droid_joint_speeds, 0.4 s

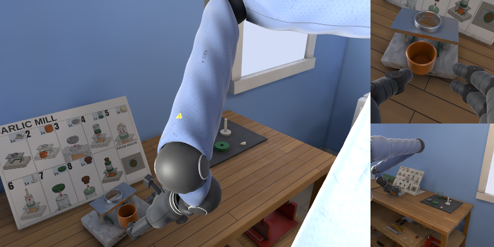R joints 96 -16 -124 123 -80 -57 -65, 538 244 63, 66 32 -67, 51 -86 9, 62, tips 0 -43 176, 15 41 178, -15 42 178. Torso joints 765. Base. Camera 22 327 583, 82 -35 -45, -41 -91 -5

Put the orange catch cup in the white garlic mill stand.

[0.03, 0.06, 0.01, -0.10, 0.08, 0.08, -0.25, 0.59, 0.000, 0.000, 0.000, 0.000, 0.000, 0.000, 0.000, 0.004, 0.000, 0.001, 0.000, 0.000, 0.000]
